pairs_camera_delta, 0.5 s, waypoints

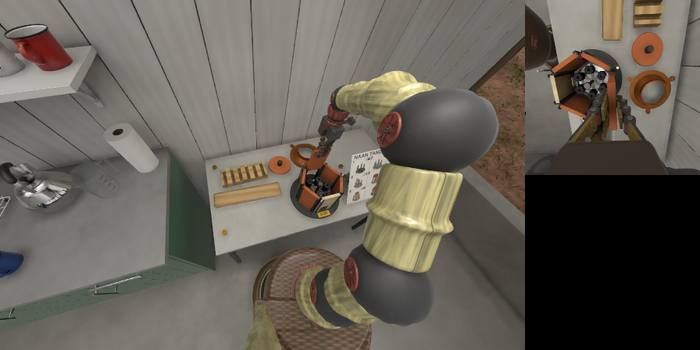R 274 -109 822, 0 54 84, -27 -81 52, 14. Base. Camera 924, 0 -54 -84

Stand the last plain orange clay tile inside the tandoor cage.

position x=-1 y=+54 z=+83 rotation rx=+0.0 ry=+0.0 rz=+0.0 grip=-7 | base forward=+0 left=+0 turn_left=+0.0
